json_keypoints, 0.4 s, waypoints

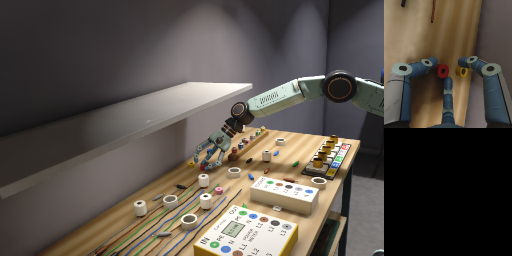R 738 281 28, 45 54 -70, 89 -29 35, 41, tips 0 -29 147, 24 14 147, -24 14 147. Base. Camera 114 1143 514, 58 -76 -30, -81 -58 -9
{"arm": {"points": [683.5, 215.8, 112.7, 710.8, 289.9, 17.2, 765.3, 272.5, 38.9], "thumb": [0.0, -29.0, 146.8], "index": [24.5, 14.4, 146.8], "middle": [-24.5, 14.4, 146.8]}, "base": [0.0, 0.0, 0.000]}

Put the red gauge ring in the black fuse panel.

{"arm": {"points": [684.5, 216.7, 111.6, 711.9, 290.8, 16.2, 766.5, 273.3, 37.9], "index": [24.7, 14.6, 146.9], "middle": [-24.7, 14.6, 146.9]}, "base": [0.0, 0.4, 0.000]}
